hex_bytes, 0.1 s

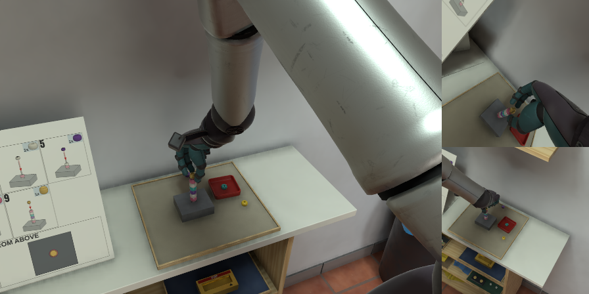R -51 512 625, 1 100 1, -61 0 79, 21, tips 15 29 124, 24 65 125, 6 65 125, -10 40 66, -21 39 59. Camera 630, 1 57 82, 100 -2 0

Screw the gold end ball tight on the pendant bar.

7F48067F87EE802573C71800800800800800800800800800800800800800800800
